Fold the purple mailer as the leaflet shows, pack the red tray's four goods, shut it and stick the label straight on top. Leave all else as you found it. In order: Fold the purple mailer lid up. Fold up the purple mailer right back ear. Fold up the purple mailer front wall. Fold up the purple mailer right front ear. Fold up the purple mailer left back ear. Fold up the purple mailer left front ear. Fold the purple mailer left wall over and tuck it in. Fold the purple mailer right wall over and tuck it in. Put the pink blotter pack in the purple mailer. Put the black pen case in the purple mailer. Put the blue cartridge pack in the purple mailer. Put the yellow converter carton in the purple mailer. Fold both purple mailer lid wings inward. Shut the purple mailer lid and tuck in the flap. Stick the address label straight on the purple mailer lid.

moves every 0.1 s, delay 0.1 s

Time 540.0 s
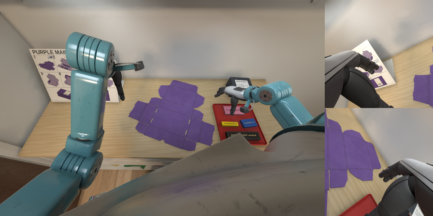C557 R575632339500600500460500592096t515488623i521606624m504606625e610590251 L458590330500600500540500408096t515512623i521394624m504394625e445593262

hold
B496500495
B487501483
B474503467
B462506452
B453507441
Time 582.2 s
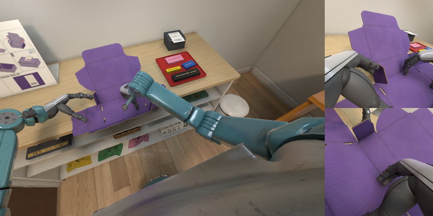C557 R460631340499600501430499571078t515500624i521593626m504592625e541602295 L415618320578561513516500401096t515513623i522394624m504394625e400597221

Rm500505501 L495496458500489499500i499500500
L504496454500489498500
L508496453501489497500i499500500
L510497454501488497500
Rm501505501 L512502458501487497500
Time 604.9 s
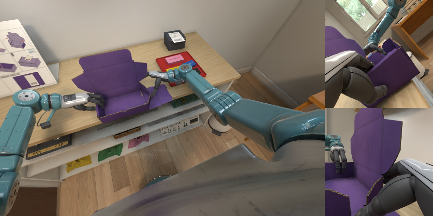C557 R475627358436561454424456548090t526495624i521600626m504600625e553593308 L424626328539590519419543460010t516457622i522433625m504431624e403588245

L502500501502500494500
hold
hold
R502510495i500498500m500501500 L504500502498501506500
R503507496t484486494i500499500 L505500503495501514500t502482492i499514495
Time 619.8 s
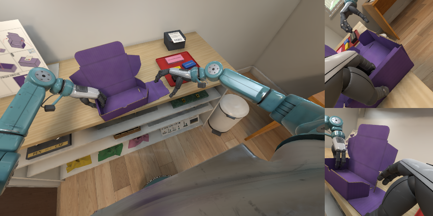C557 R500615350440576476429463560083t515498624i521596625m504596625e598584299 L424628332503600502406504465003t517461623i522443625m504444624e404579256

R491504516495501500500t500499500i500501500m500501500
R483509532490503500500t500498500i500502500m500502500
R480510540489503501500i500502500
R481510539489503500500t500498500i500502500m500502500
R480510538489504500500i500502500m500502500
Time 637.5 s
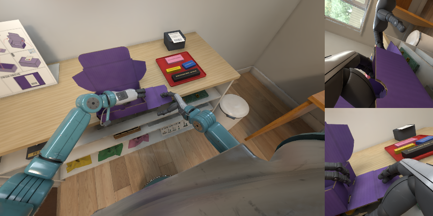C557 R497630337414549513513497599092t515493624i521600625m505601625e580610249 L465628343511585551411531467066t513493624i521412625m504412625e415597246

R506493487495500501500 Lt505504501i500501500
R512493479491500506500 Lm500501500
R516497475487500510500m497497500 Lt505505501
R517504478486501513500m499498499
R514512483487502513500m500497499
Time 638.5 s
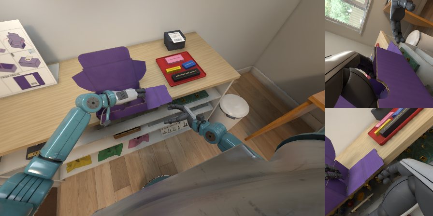C557 R504635328403525508516530594092t515493624i521600625m503600625e590605244 L465627343511585551411531467066t514493625i521412625m504412625e415597245

R493487513502499496500 Lm500499500
R497478509505496494500 Lt506507500m500501500
R498471505507493492500e509497513 Lm500501500
R495467503508491491500e513496520
R490466502509489491500e511496525
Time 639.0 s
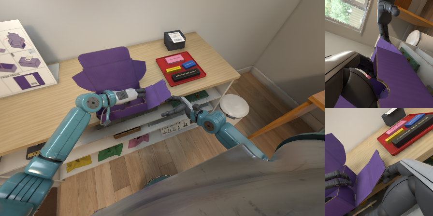C557 R502623332406535503510520597092t515493624i520600625m504600625e590606250 L465627343511585552411531467067t515494625i521412625m504411625e415597246

R483467499510488491500e506498528
R477471495510487491500i501500500e500500527 Li501500501
R472477491511487491500e493503525 Lt506507499
R470482490511488492500e488504522
R480490493507493496500i502499500e491503514 Lt504504500i500499500
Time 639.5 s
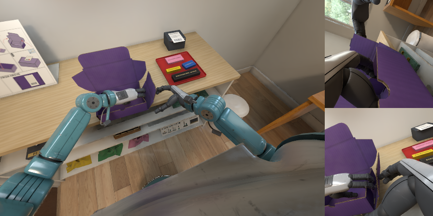C557 R490610328414551491490501600092t515493624i520600625m504600625e588606264 L466627343511585552411531467068t515494624i522411626m504411625e415597246

Ri502499501e497501505 Lt501497501i499502500m500502500
R499500500500499500500 Lt500492501i499504500m500503500
Lt501492500
Li500504500m500503500
Lt503497500i500503500m500504500
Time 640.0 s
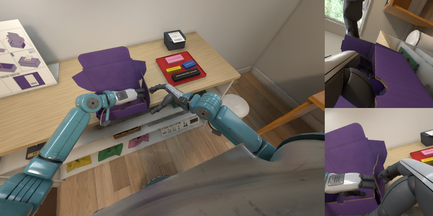C557 R488608327415552490488499599092t515493624i522600626m504600625e588606265 L465628343511585551411531467058t512487624i521415626m504414625e415597245

Ri500499500
R500501501 Lt503500500m500504499
Lt503501500
R500501501 Lt503502500m500502500
Lt503503500
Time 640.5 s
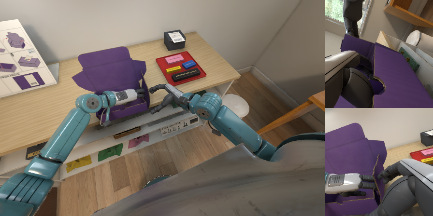C557 R488609327415552490488499599091t515493624i522599626m504600625e588606265 L465628343511585552411532467054t512485624i521416626m504417625e415597245

Ri499500499
Lt503503501
R508504503499497499500
R523510509496492496500 Lt503503501
R533514515495489495500t500504501i500496501m500498501
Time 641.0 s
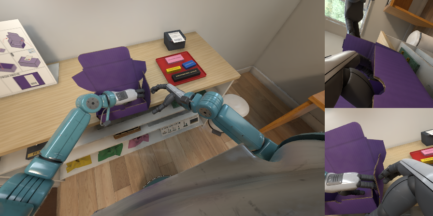C557 R493611328417553484483501598092t515493624i521600625m504600625e595602270 L465628343512585552411532467054t512485624i521416626m504418625e415597245

R534516519495488495500t500508501i500493501m500497500 Li500500499
R531518522497487496500t501515502i500489502m500494501
R527520527498487497500t501523501i500485501m500492500e517465534
R520518528500489498500t501521500i500486501m500492500 L501506500t503504500i501499500m500499500
R509511522501491499500t500492499i500504499m500499500 L503505500t503508500i501496500m500495500
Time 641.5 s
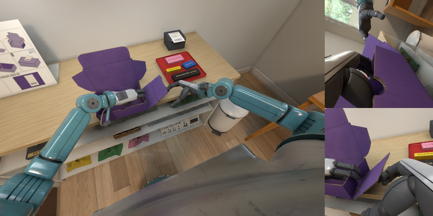C557 R508620340426558465462507592057t516515626i521583627m504591625e607584287 L465628343511585552411532467054t512486624i521416625m504418625e415597245

R501507516500493499500t499490499i500504499m500496500 L504504501i500497500m500496500
R498505514500494499500t499494499i500499499m500492500 L505504501t503512501i500492500m500491500
R498504514501494499500t500505499i500491500m500488500 L505503501t504507501i500499501m500498500
R498504514501494498500t500508499i500490500m500488500 L505503501t505512500i500494500m500494500
R498503511501496498500t500509500i500489500m500488500 L504496500t506518499i500491500m500491500
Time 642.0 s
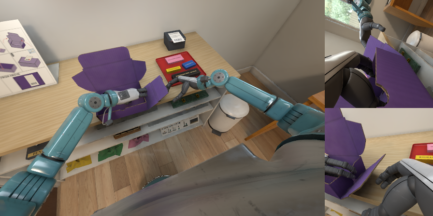C557 R508623348432560457451507587054t515511625i521580626m504580626e600587293 L468628344511585552411532467070t512494624i521409626m504410625e416597246

R499502505500498499500t500510500i500495500m500494500 L504483496t507518499i500492500m500489500
Rt500505500i500497500 L504471494t506517497i500493500
R500500499t500507499i500493499m500496499 L503466494t500503500
Rt500501500i500497500m500498500 L497473495497498499500t497496501i500499500m500500499
Rt500504499i500496499m500498499 L488487496492494500500t497493502i500501500m500501500
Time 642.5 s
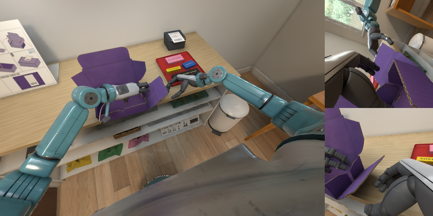C557 R508623349434560456449508586035t515521624i521570625m504572625e599587294 L468615341511586550412532465096t517512623i521399625m504399625e413595247

Rt500501500i500501500m501500500 L483497497487491500500t498494501m500501500
L481499497486490500500t499490502i500504501m500502501
Rt500499500 L479500497486490501500t500499500i500501500m500501500
L479500497486490501500t500494501i500505501m500503500
Rm499500500 L479500498486490501500t500501499i500500499m500501499
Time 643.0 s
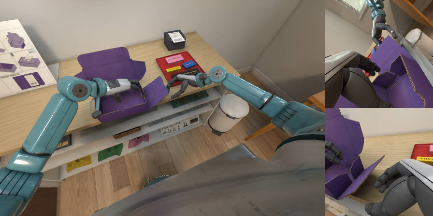C557 R508623349434560456449508586035t515522624i521571625m505572625e599587294 L458614338504596529420520444086t515503625i521403626m504402625e410591249

L480500498486490500500t500498500i500501500m500501500
L480500498486490500500t500491501i500505501m500504500
L480500497486490501500t500501500i500500499m500501500
L481505497488489501500t500496500i500503500m500503500
L483514497491487500500t500504499i500497499m500501500
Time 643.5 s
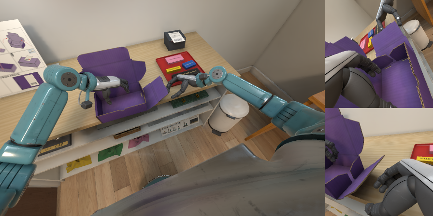C557 R508624349434560456449508586035t515522624i521571625m504572625e599587294 L447615336500600505432504427079t515499625i521406626m504405625e408587252

L486524497495485500500t500501500i500501500m500502500
L488531497498484500500t500493500i500506500m500504500
L492527496499487500500t500501499i500501500m500499500
L496514498t500502499m500499500
Li500496500
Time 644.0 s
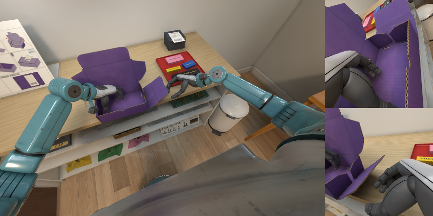C557 R508623349434560456449508586035t515522624i521571625m504572625e599587294 L442627334501600500450500413077t515498625i521407626m504406625e408592247

hold
hold
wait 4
R497496498 L500505500
R495493497 L499511500
R494492497 L499514499
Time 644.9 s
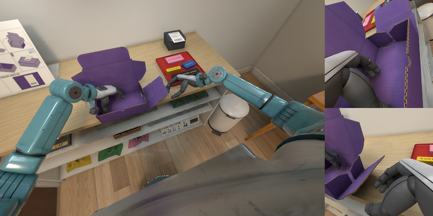C557 R507622348434560456449508586035t515522624i521571625m504572625e599587295 L442628334500600500450500413080t515501624i521405626m504406625e409592246

R493491497 L499512499
R491486496500501500500 L499508499
R489481496501500500500
R487480497506496501500 L499506499m500499501
R485482497511493501500 Lm500498501
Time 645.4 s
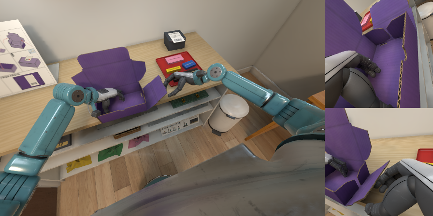C557 R503615346434561456449506586035t515522624i521571625m504572625e599585297 L442631334501600501450501413080t515501624i521405626m504406625e409593246

R482485496514492501500i501501500
R480487494515491500500 Lm499498501
R480490494516491500500
R480492495515492500500 Lm499497501
R487495497509495500500
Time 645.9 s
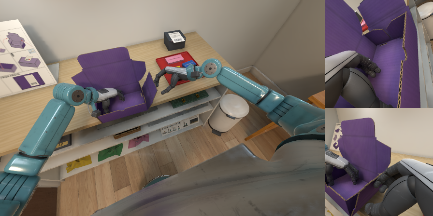C557 R493609344439571464437484576035t515522624i521572625m504572625e594587299 L442631334501600501450501413080t515501624i521405626m504407625e409593246

hold
L499506499499500501500m499496501
R500500500500500501500
hold
Lt500500501
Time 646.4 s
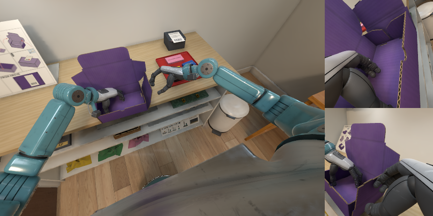C557 R491607343440573467435479573035t515522624i521572625m504572625e594587300 L442631334500600501450501414080t515501624i521405626m504407625e409593246

R498501501501499500500 Lm500495501
R490502500507496500500
R482503499513493500500 Lt500501500i500499500m500497501
R480503499514491499500i499501500 Lt500496500i500502500m500501500
R483503501513489498500 L499507499t500491501i500506501m500503500
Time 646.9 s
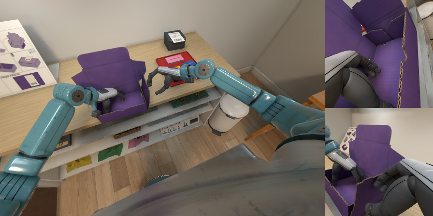C557 R486608343442576472430470565035t515522624i521571625m504572625e589589301 L442631334500600501450501413080t515501625i521405626m504406626e409593246

R487504503512487496500 Lt500484501i500510501m500505500
R490505503510485495500i500501501 Lt500486501i500507501
R491503504509485494500 Lt500489500i500504500m500504500
R491503503509485493500 Lt500493500i500502500m500501500
R489502502509485492500 Lt500497500i500500499m500499500
